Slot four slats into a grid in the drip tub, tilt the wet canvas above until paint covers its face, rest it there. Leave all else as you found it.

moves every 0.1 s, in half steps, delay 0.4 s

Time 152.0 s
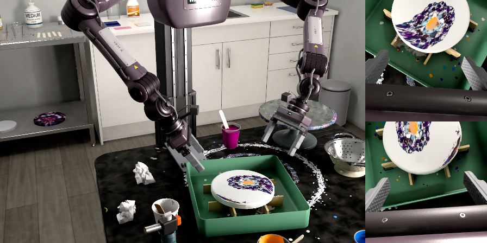C524 R510663544558582498497500400110e424550570 L572662560452582469447500585110e615564645

hold
hold
hold
hold
hold
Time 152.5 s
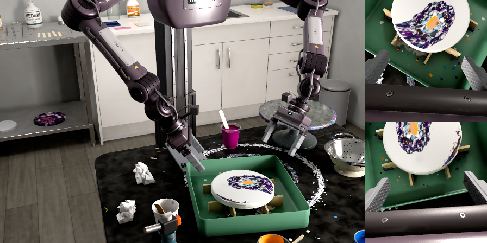C524 R510663544558582498497500400110e424550570 L572663560452582469447500585110e615564645

hold
hold
hold
hold
hold
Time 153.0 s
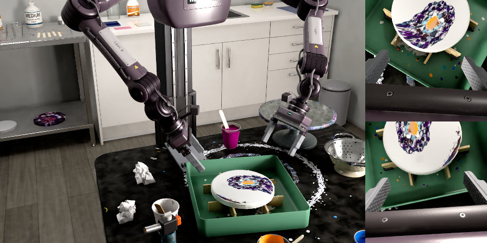C524 R510663544558582498497500400110e424550570 L572663560452582469447500585110e615564645

hold
hold
hold
hold
hold
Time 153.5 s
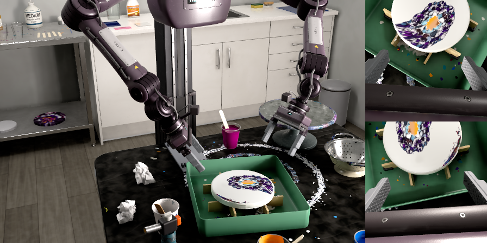C524 R510663544558582498497500400110e424550570 L572663560452582469447500585110e615564645

done
